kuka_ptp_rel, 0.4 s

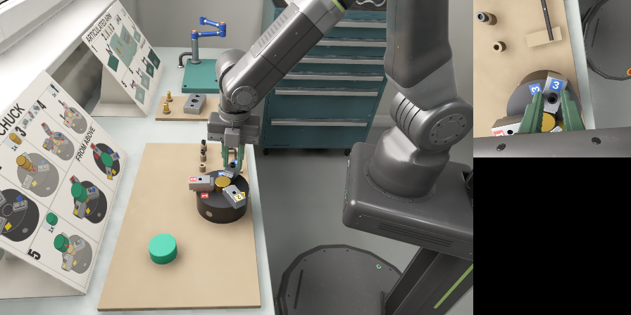R joints -27 35 105 0 40 -76, 448 123 110, 0 0 -100, -98 -22 0, 22. Torso joints 471. Base. Camera 275 678 602, 22 -74 -64, -95 -31 4

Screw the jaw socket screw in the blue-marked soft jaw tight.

PTP_REL {A1 -0.14, A2 0.09, A3 0.02, A4 -0.18, A5 0.09, A6 0.57}
GRIP(0.0)
